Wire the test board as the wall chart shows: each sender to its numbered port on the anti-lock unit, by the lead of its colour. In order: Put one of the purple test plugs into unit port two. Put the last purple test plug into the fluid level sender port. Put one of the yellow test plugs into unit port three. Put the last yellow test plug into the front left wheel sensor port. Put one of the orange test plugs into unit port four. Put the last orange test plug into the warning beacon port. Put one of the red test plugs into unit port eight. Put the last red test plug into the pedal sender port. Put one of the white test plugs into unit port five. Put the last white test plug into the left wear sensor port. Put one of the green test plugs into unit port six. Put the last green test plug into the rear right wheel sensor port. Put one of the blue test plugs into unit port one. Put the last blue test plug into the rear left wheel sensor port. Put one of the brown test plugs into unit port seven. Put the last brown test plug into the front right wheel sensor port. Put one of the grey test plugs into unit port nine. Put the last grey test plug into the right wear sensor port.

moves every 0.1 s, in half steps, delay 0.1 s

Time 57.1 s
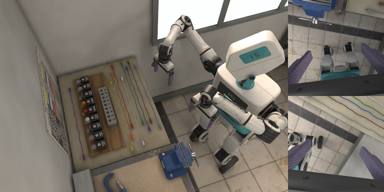C558 R521830491500600500440500580128e555777557 L567815408500600500440500580128e627760364

hold
R500494500 L500494500
R500480500e500482500 L500480500e500482500
R500466500e500466500 L500466500e500464500
R500462500e499460501 L500462500e499458499
R500470500e499468501 L500470500e499466499
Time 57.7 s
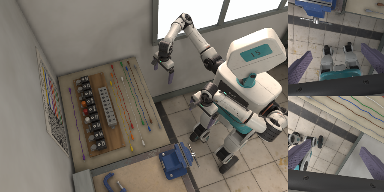C558 R521823491500600500440500580128e555771557 L567809408500600500440500580128e627753364

R500484500e500482500 L500484500e500482500
hold
hold
hold
hold
R500500500500500500460 L513506476
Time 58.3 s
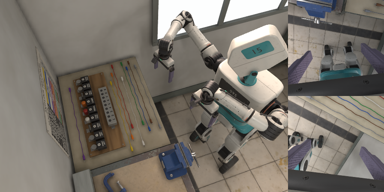C558 R522821491500600500440500580128e555769557 L567807408500600500440500580128e627751364

R500500500500500500460 L531516448
R500500497500500500460 L548524423
L558526408e570522429
R500500500500500500460 L564528396e585526429
R501500501500500500460 L567530391e590534432
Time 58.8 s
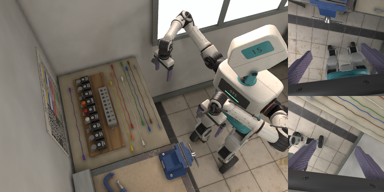C558 R521821491500600500440501580079e555769557 L579812390499600500440499580128e643757347

R501500501500500500460 L568534389e591542439
R500500500501500501473 L568534389e593546449
L568532389e594550459
L567530391e588550470
L561528402e575544480
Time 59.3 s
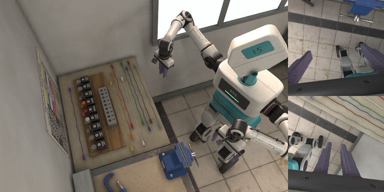C558 R521822491500600500440500580024e555769557 L597821360499600501440499580128e670770333

L551524417e561536488
L539518434
L528512451
L516506473
hold
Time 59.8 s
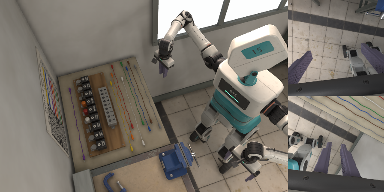C558 R522822491500600500440500580024e555769557 L609827341500600501440499580128e682778331

hold
hold
hold
hold
B501500503
B504500510
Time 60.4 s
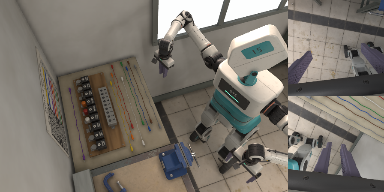C558 R521822491500600500440500580024e554769557 L609827341500600500440500580128e682777331

B509500521
R499500496 L500502497 B514500533
B518501544
B522501553
L501500499 B525501561
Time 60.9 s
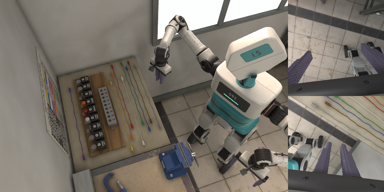C558 R513822472500600500431500573024e536768538 L618827333500600500431500573128e693777333

B527502568
R499500499 B529502573
B531502575
R501500499 B531502577
L500500500 B531503577
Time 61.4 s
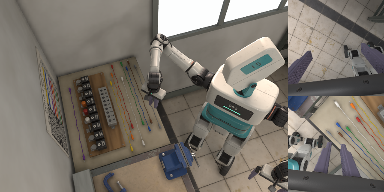C558 R504821425500600500414500552024e507768493 L642827319500600500414500552128e715778340

B530502575
B529502570
B526502565
B523502558
B520501550
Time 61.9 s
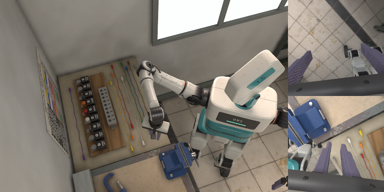C558 R507822377500600500404500527024e493768446 L669827313500600500404500527128e733778351

B517500540
R499500501 B512500530
L497500500 B507500519
B503500508
R499500504 B500500506
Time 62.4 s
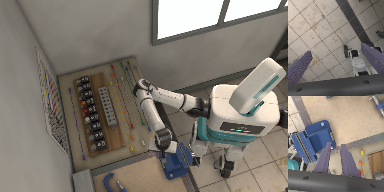C558 R513821357500600500401500515024e490768427 L681827312500600500401500515128e739777357

B500500514
B500500527
R503498497 B500500538
L503500500 B500500547
B500500555
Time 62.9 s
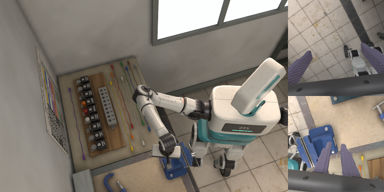C558 R519821348500600500400500506024e490768413 L691827318500600500400500506128e746777371

R501500499 B500500563
B500500569
L501500501 B500500574
R500500500 B500500576
B500500578
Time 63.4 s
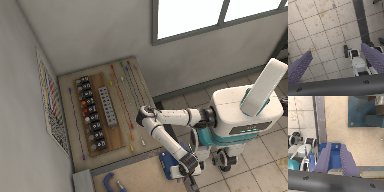C558 R542821324500600500402500480024e498768378 L716827340500600500402500480128e755778406

B500500578
B500500576
B500500572
B500500567
B500500561
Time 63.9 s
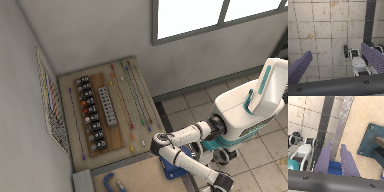C558 R574821305500600500412500453024e515768345 L735827370500600500412500453128e754778444

B500500553
B500500544
R497500500 L499500499 B500500535
B500500525
B500500513
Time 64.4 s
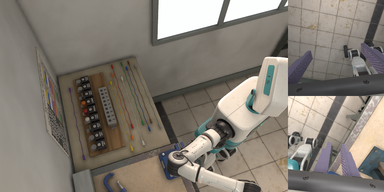C558 R595821299500600500421500438024e529768330 L743827391500600500421500438128e750778464

L500500497 B498500504
B490500500
R499500501 B479500499
R496498504 B467500500
B456500500
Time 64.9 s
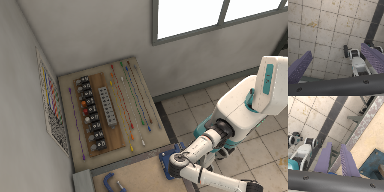C558 R592822303500600500422500437024e524768336 L739827396500600500422500437128e744777471

B447500500
B441500500
B438500500
B436500500
B437500500
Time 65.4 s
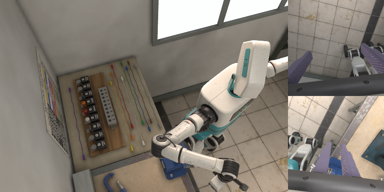C558 R573821327500600500422500437024e503768361 L720827421500600500422500437128e724777496

B440500500
B445500500
B452500500
B461500500
B472500500
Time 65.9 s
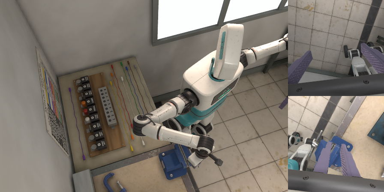C558 R553821351500600500422500437024e485768383 L700827445500600500422500437128e706777519

B484500500
B495500499
B500500493
B501500484
B500500475
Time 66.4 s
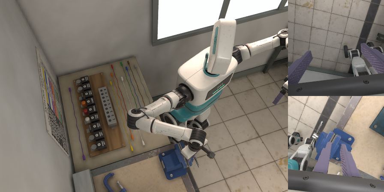C558 R548821356500600500421500438024e481768388 L697827447500600500421500438128e704777519

L497500500 B499500466
R497500500 L499500499 B499500456
B500500448
L499500499 B500500441
L499500499 B500499435
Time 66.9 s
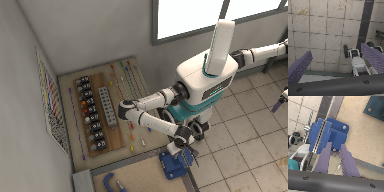C558 R528821362500600500412500452024e466769406 L690827428500600500412500452128e709777495

R499500501 B500499430
B500500426
B499500423
B500500421
B500500421
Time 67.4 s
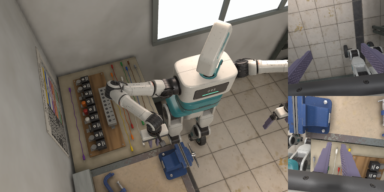C558 R497821380500600500402500478024e449769441 L670827399500600500402500478128e708777457

L499500499 B500500421
B500500423
B500500426
B500500431
B500500436
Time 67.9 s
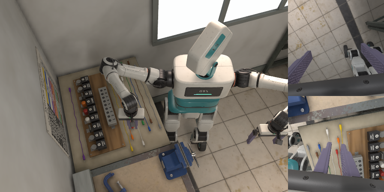C558 R472821407500600500400500507024e443769478 L642827374500600500400500507128e695777420

B500500443
L503500500 B500500450
B500500458
R501500499 B500500466
B500500475
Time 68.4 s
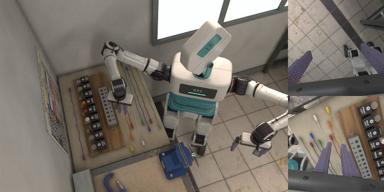C558 R459821428500600500404500526024e445769502 L621827363500600500404500526128e683777399

R501500499 B500500485
R501500499 L501500501
hold
hold
hold
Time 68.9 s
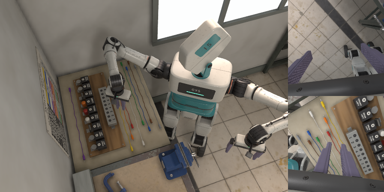C558 R458821432500600500405500530024e446769505 L617827362500600500405500530128e681777397

hold
hold
R501500499499502499500
R504502496497506497500
R504504493497510494500
R507504490499512493500
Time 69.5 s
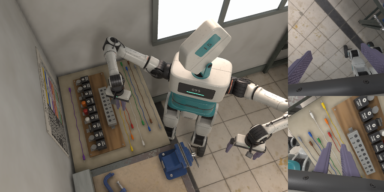C558 R458822432502600498406503534024e446769505 L617827362500600500405500530128e681777397

R510504487497516491500
R510504485495520489500
R513506482493524487500
R516506479493528484500
R516504476493530482500e499506501
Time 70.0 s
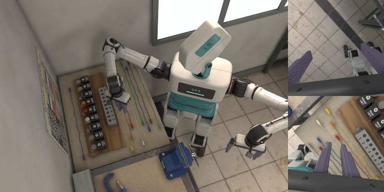C558 R462823427513599493416515552024e445771505 L617827362500600500405500530128e681777397

R516504473495534480500
R517502469495540477500
R517502466496542473500
R518500463496546470500
R516498459498550469500e496512501
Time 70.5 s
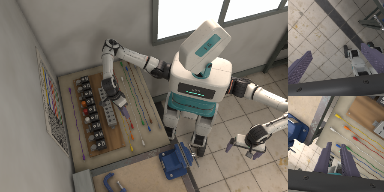C558 R466824418530593481447533578024e444774505 L617827362500600500405500530128e681777397

R513494456498552466500e497510503
R511492453501554463500e496514501
R508490451503558458500e493520501
R504488449505560453500
R497484448506562452500
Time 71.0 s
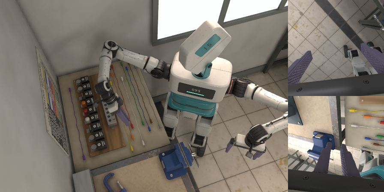C558 R469821405547579462509539592024e443778506 L617827362500600500405500530128e681777397

R491482445509564449500
R483482442512566444500
R474482442512566438500
R464482443514566434500
R454482444517566431500
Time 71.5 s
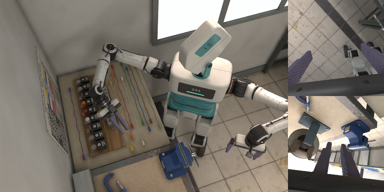C558 R463816390554556437574503567024e441783506 L617827362500600500405500530128e681777397

R446484444518566427500e494526500
R437486444517568422500e494534503
R432486447515566415500
R433482445513564404500
R436474440506564388500
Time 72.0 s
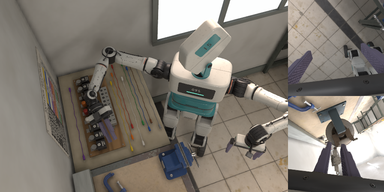C558 R446812375541529414572432511024e440790505 L617827362500600500405500530128e681777397

R444464440501560374500
R454466447496552370500
R458482460496546370500
R461510471501542371500
R463542485508538373500
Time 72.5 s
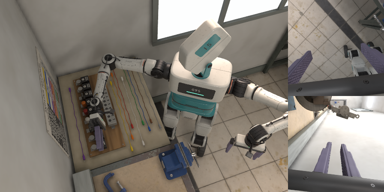C558 R433808363508498400460408499024e439806504 L617827362500600500405500530128e681777397

R470568498513534376500
R476584507517532380500e511558506
R480582514520530389500e511550503
R481566518520526403500e508534503
R478542521517522417500e506522500
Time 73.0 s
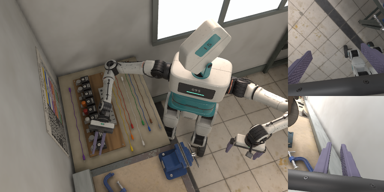C558 R426828365485520403401492514024e441820505 L617827362500600500405500530128e681777397

R474518522515518427500e503514497
R477498522512514432500e500506494
R491488525510512424500e500506494
R502484531508516408500e502510493
R504492533508522408500e503512494
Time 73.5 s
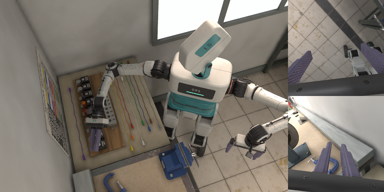C558 R422828372494540408425559530024e442824504 L617827362500600500405500530128e681777397

R501502530510526421500e503512497
R497508525511528431500e503510497
R494510525511530437500e503510497
R493512527511532439500e504512499
R493514527511532442500e503510497
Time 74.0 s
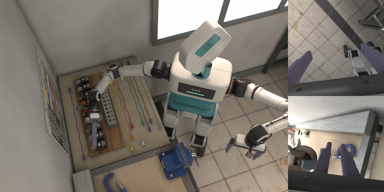C558 R422830380500550413488586550024e443827503 L617827362500600500405500530128e681777397

R494512525511532445500e503508500
R494512525511532448500e504510499
R494510525511532451500e504510499
R495510527509532452500e503508500
R497512525511530453500e503508500
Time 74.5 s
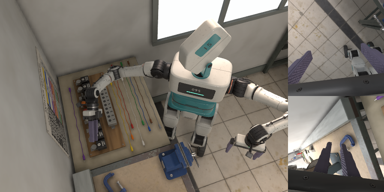C558 R420833387501558419545572552024e444830503 L617827362500600500405500530128e681777397

R497510525511530456500e503508497
R497508523509530458500e503508497
R498510524508528462500e503508500
R498510524508526465500e503506500
R498508521509526466500e503506500
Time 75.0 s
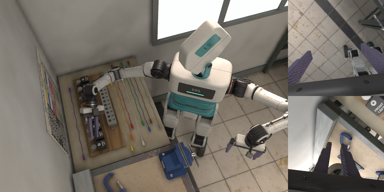C558 R420835394503564423581544540024e445832503 L617827362500600500405500530128e681777397

R498508518509524469500e501504499
R498508518509522472500e501504499
R498506518507522473500
R500506517506520477500
R501508516506516480500
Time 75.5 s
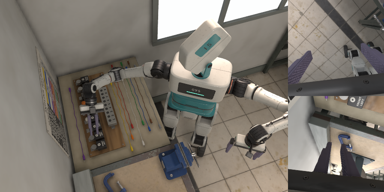C558 R419837399505568427596517523024e446834503 L617827362500600500405500530128e681777397

R501504513505514482500
R500504511504514485500e501506496
R500504508504512487500
R500502506503508489500
R500502506503506492500
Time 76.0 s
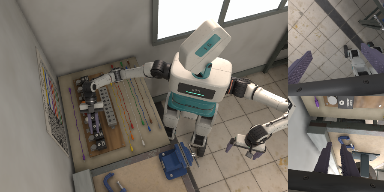C558 R419838402506570429599503512024e446835502 L617827362500600500405500530128e681778397

R500502506501504496500
R500500503500502497500
hold
R500500500
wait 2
R480512497
